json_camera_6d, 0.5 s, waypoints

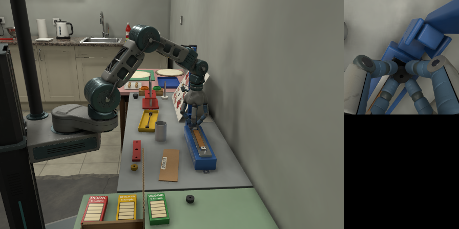R 105 31 1287, -3 92 39, 99 9 -13, 24, tips 0 -22 157, 22 0 157, 0 21 157, -21 0 158. Base. Camera 608, 3 -92 -39
{"arm": {"position": [0.105, 0.031, 1.287], "rotation": [0.155, -0.377, 0.913, 0.987, 0.089, -0.131], "gripper": 0.024, "thumb": [0.000, -0.022, 0.157], "index": [0.022, 0.000, 0.157], "middle": [0.000, 0.021, 0.157], "ring": [-0.021, 0.000, 0.158]}, "base": [0.000, 0.000, 0.000]}

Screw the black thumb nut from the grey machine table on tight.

{"arm": {"position": [0.105, 0.029, 1.286], "rotation": [-0.716, -0.291, 0.634, 0.697, -0.253, 0.671], "gripper": 0.028, "thumb": [0.000, -0.023, 0.157], "index": [0.023, 0.000, 0.157], "middle": [0.000, 0.023, 0.157], "ring": [-0.024, 0.000, 0.157]}, "base": [0.000, 0.000, 0.000]}
